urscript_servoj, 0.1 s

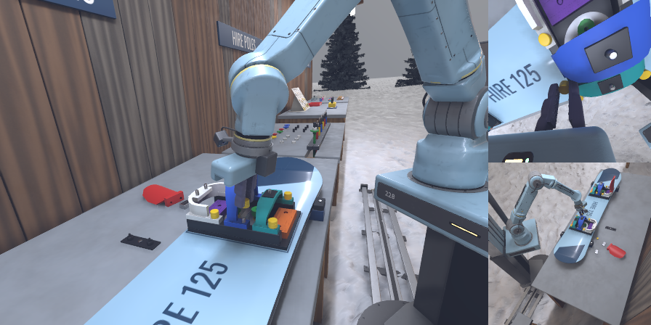R joints -14 38 -12 99 -13 44 -131, 607 29 132, 11 -14 -98, -82 -58 -1, 15. Torso joints 568. Base. Camera 715 425 325, -25 -92 -30, -96 28 -7
servoj([-0.2514, 0.6616, -0.2124, 1.7274, -0.2255, 0.7697, -2.2777])
rq_move(200)
set_torso([0.568])
set_base([0.000, 0.000, 0.0000])

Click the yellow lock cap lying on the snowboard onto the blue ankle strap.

servoj([-0.2501, 0.6742, -0.2089, 1.7336, -0.2188, 0.7458, -2.2656])
rq_move(222)
set_base([0.000, 0.000, 0.0001])
